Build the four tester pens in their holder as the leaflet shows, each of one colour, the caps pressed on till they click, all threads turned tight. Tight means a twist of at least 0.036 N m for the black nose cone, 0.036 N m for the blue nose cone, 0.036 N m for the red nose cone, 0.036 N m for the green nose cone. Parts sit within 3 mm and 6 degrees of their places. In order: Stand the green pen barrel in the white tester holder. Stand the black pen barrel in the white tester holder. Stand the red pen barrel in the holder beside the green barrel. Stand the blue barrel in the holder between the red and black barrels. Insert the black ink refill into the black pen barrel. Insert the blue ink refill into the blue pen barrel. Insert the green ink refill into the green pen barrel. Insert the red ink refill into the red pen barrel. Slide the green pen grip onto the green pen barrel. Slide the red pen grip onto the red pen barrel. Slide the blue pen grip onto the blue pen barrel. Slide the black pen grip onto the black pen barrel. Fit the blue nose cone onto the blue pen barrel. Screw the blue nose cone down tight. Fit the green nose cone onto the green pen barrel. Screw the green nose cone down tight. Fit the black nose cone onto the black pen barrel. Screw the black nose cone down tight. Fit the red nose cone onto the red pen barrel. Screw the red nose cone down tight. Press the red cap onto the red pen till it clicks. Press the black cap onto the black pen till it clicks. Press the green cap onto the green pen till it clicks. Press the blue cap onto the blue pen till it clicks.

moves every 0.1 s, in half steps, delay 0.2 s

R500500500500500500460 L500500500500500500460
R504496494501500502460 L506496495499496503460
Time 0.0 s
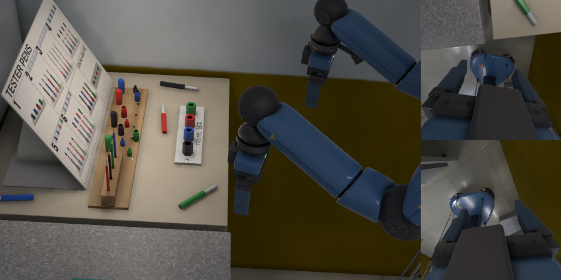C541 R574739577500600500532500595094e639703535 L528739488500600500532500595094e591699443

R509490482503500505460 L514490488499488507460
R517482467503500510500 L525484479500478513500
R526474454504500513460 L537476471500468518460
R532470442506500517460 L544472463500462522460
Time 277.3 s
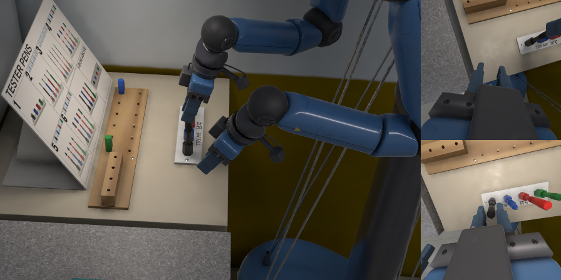C541 R496735547474597501504500600025e574699591 L507733504456587523546500589030e612692486

R470460502
R442490500
R413528501
R400548500
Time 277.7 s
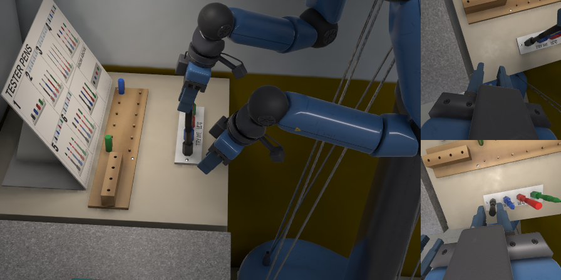C541 R491727547474596500503500600025e567698587 L507733504456586523546500589030e612692486

R398556501
R400560500
R403560501
R414550502
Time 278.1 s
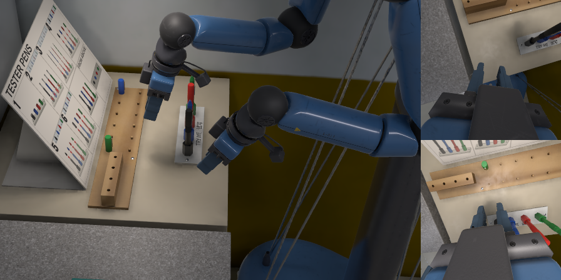C541 R469738547475597501504500600025e552694582 L507733504456587523546500589030e612692486

R429540501
R451528500
R471518501
R487510500
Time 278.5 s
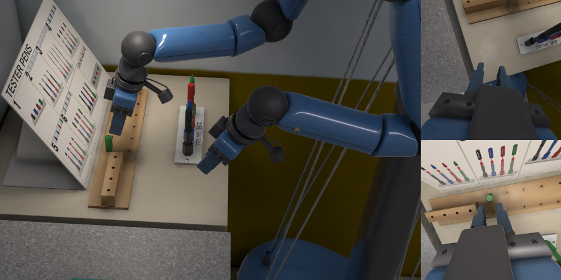C541 R451749547475597501504500600025e539687578 L507733504456587523546500589030e612692486

hold
hold
hold
R500510500
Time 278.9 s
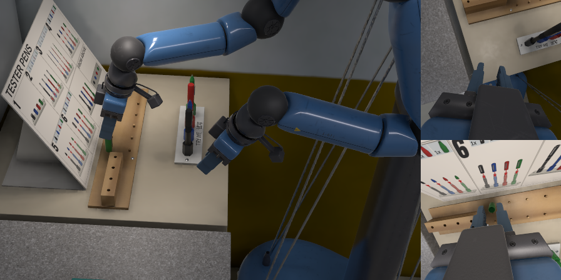C541 R448750547474597501504500600025e537686578 L507733504456587523546500589030e612692486

R498522501
R498528501
R500528500
R502520499
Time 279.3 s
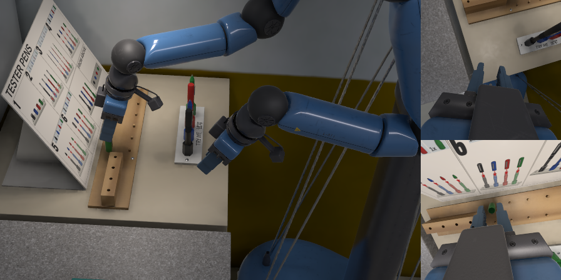C541 R448754547474597501504500600025e536686577 L507733504456587523546500589030e612692486

R500512500
R500504500
hold
hold
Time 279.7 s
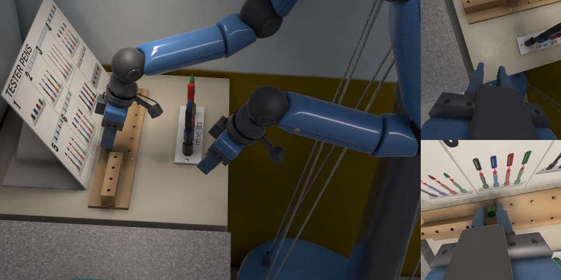C541 R448758547474597501504500600025e536685577 L507733504456587523546500589030e612692486

hold
R500500500500500500475
hold
hold
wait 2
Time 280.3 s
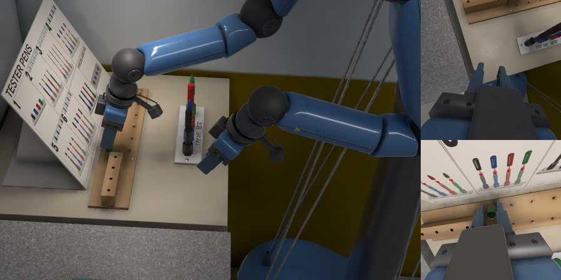C541 R448758547474597501504500600016e536685577 L507733504456587523546500589030e612692486

hold
R500498500
R500486500
R504472503
R514462511499502503500
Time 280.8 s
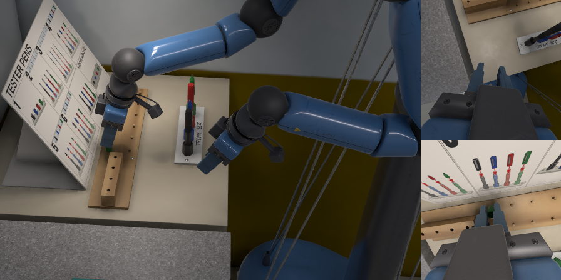C541 R448757547474597501504500600015e536686577 L507733504456587523546500589030e612692486

R528456524495506507500
R544454539490512516500
R557452548485518523500
R568448556481522525500
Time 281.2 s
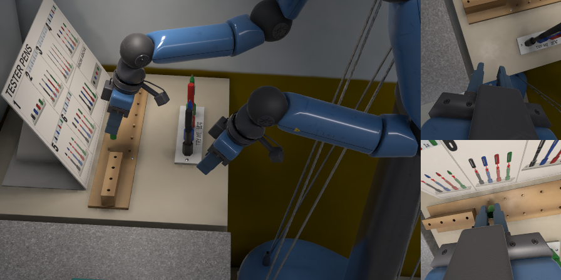C541 R454747552468595498508505600015e547692583 L507733504456587523546500589030e612692486

R574446559481522525500
R578446564
R583448564504498498500
R587456564515484481500
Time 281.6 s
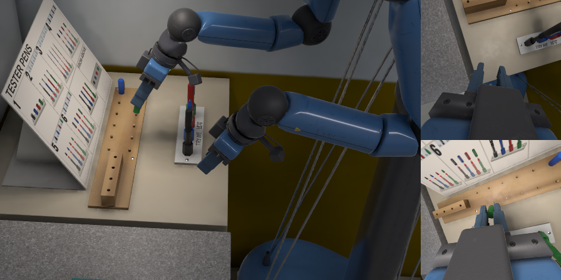C541 R470735565452588492519519596015e573699593 L507733505456586523546500589030e612692486

R591464567522476469500
R583474559521478470500
R569482549514486478500
R548490534509492487500
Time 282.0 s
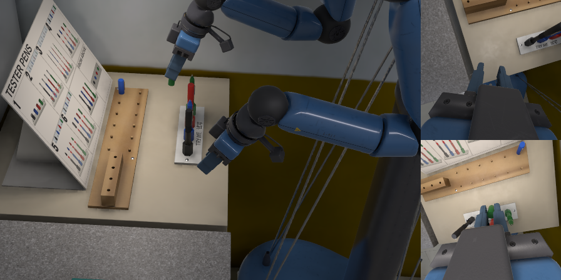C541 R489726579468595498507504600015e581699596 L507733504456587523546500589030e612692486

R530496521
R516498510
hold
R500500500
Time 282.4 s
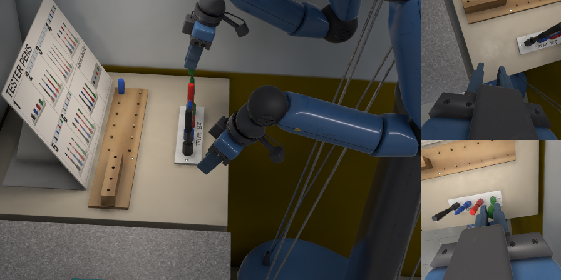C541 R497725584474597501503500600015e585699597 L507733505456586523546500589030e612692486

hold
hold
R500504500
R501508502
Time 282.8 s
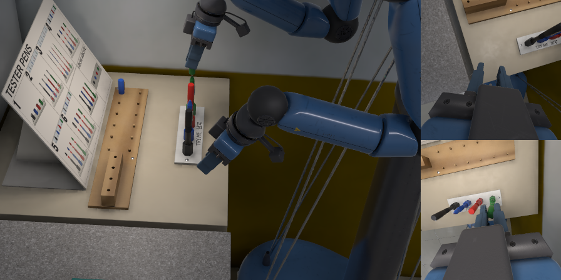C541 R497725584474597501503500600015e585699597 L507733504456587523546500589030e612692486

R501514502
R502522499
R502526499
R500524500
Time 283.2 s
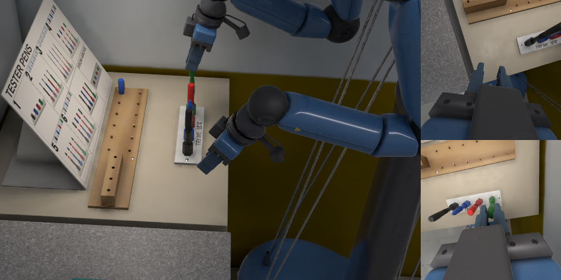C541 R497728585474597501503500600015e585699597 L507733504456587523546500589030e612692486

R500522500
R500520500
R500516500
R500514500
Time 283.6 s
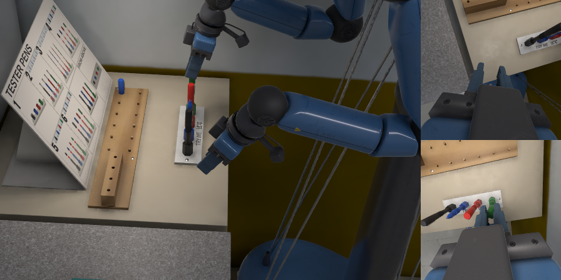C541 R497734585474597501503500600015e588699597 L507733504456587523546500589030e612692486

R500512500
R503510501
R503514501
hold
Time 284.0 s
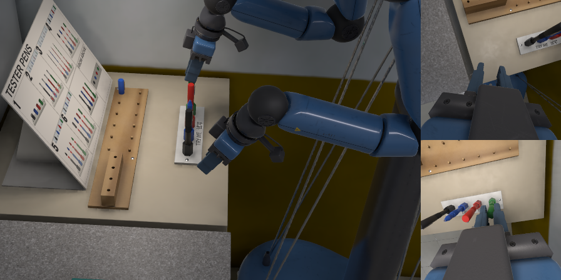C541 R497735584473596501503500600015e589699597 L507733504456586523546500589030e612692486

R500510500
R498504501
R498502501
hold
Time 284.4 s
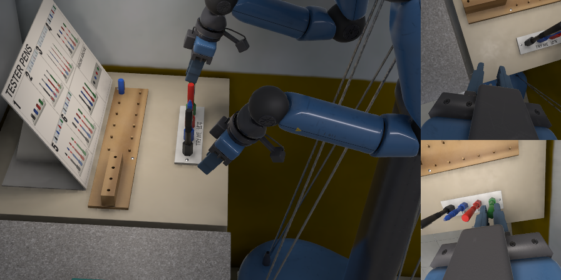C541 R497735584474596501503500600015e589699597 L507733504456586523546500589030e612692486

hold
hold
R500500500
hold
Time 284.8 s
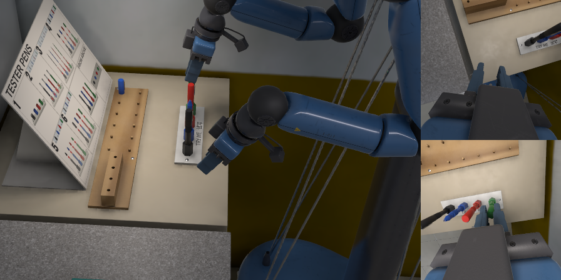C541 R497735584474597501503500600015e588699597 L507733504456587523546500589030e612692486

hold
hold
R500500500500500500510
hold
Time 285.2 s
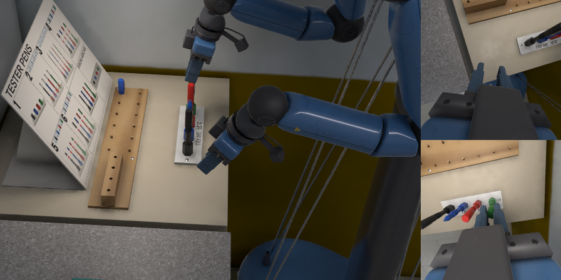C541 R497735584474597501503500600015e588699597 L507733504456587523546500589030e612692486

hold
hold
R500494500
R501474502
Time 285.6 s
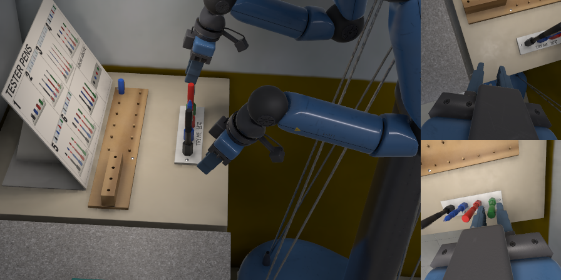C541 R497735584474597501503500600025e588699597 L507733504456587523546500589030e612692486

R498456501
R489454505
R472464512
R447494524
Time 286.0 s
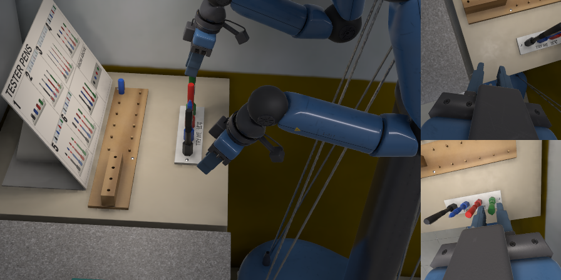C541 R497729585474597501503500600025e587699597 L507733504456587523546500589030e612692486

R425522533
R418540536
R419548535
R421550535
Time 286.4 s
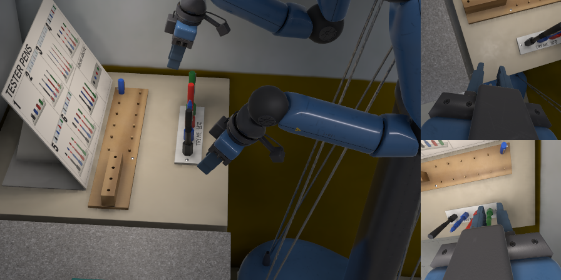C541 R481731591475597501503500600025e572699595 L507733504456587523546500589030e612692486

R421550535
R421550535
R423548534
R434540528
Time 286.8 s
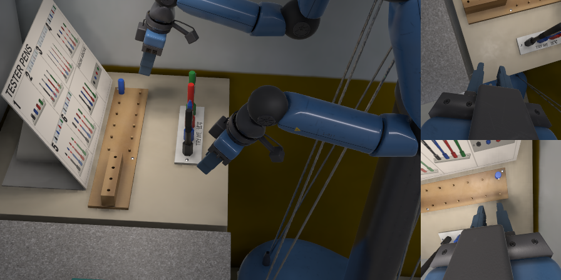C541 R463742599475597501503500600025e557696597 L507733504456586523546500589030e612692486

R448530521
R465520515
R482512509
R495506503
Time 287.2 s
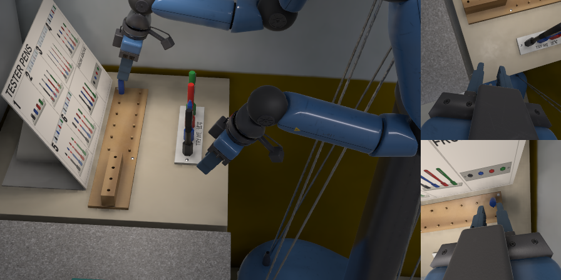C541 R452749604475597501503500600025e548693598 L507733505456587523546500589030e612692486

R498500501
hold
hold
R499512498
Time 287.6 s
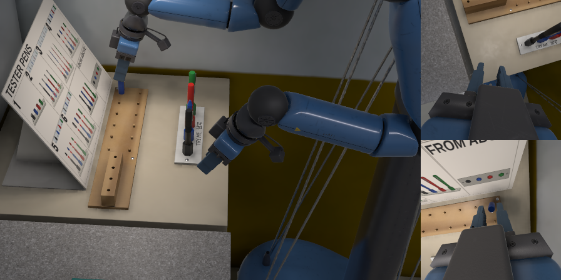C541 R450750605474597501503500600025e545692598 L507733504456587523546500589030e612692486

R499522498
R498526501
R498528501
R500522500
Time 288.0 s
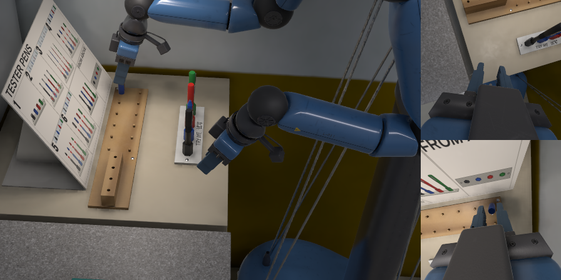C541 R450754605474597501503500600025e545692598 L507733504456587523546500589030e612692486

R502512499
hold
hold
R500500500
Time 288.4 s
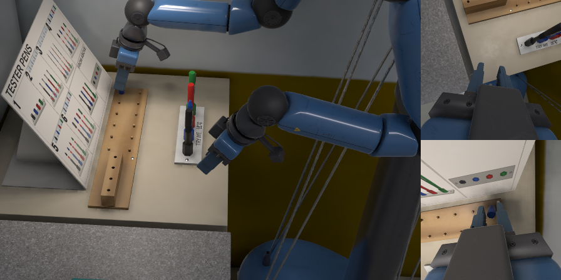C541 R450758605474597501503500600025e545692598 L507733504456587523546500589030e612692486

hold
R500500500500500500475
hold
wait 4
R500496500
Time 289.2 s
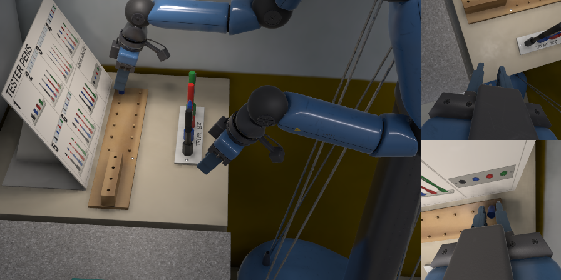C541 R450758605474597501503500600015e544692598 L507733504456587523546500589030e612692486

R500486500
R502474499
R511464490499502503500
R522456478496504506500
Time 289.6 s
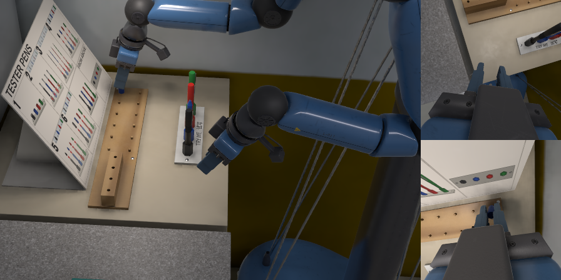C541 R450756605474597501503500600015e545692598 L507733504456587523546500589030e612692486

R540450463492510515500
R551446450490516525500
R557444443488518530500
R559444439486518531500
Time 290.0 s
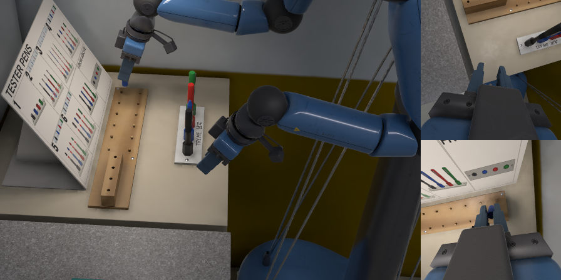C541 R456746599466594499509504599015e560697596 L507733505456587523546500589030e612692486

R561446439491512522500
R563448438495504509500
R564454435501494493500
R567460433507486479500
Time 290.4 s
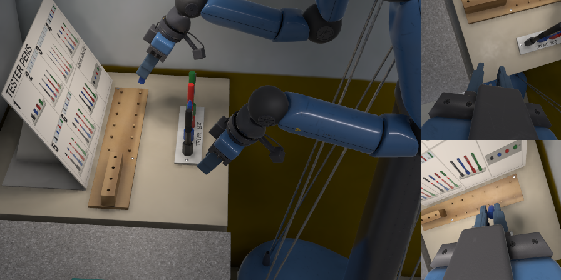C541 R470733585448586497518514597015e579699596 L507733504456586523546500589030e612692486

R570472430512482470500
R572484429513480467500
R564494435509484473500
R550500448505492484500
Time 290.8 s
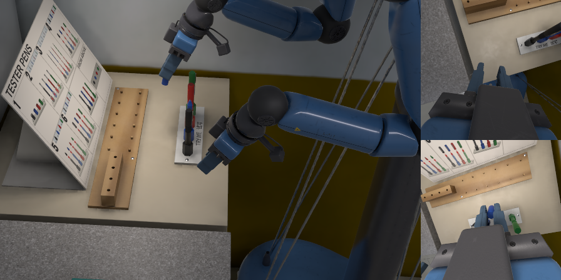C541 R486725570463593498509505599015e577699595 L507733505456587523546500589030e612692486

R534502465503496492500
R522502480500498496500
hold
R503500496
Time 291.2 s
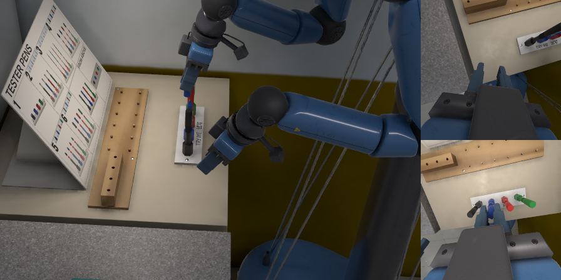C541 R496725560473596500504501600015e577699594 L507733504456587523546500589030e612692486

hold
R500500500
hold
R500504500
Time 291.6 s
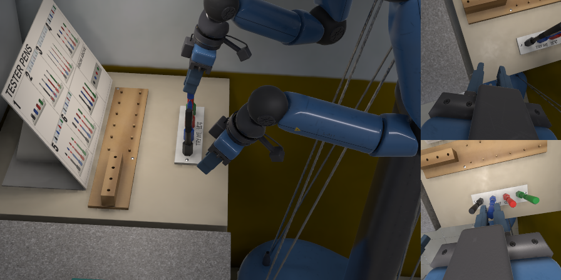C541 R496725560474596500504501600015e577699594 L507733504456587523546500589030e612692486

R500510500
R500516500
R500522500
R500526500
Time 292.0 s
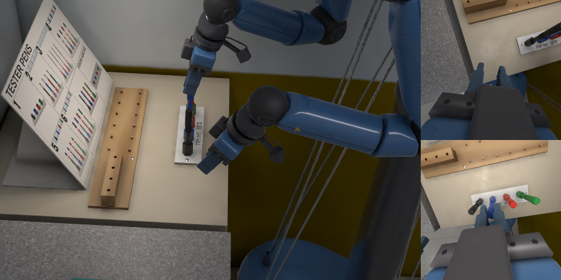C541 R496727560474596500504501600015e578699594 L507733504456587523546500589030e612692486

R500524500
R500522500
R500518500
R500516500
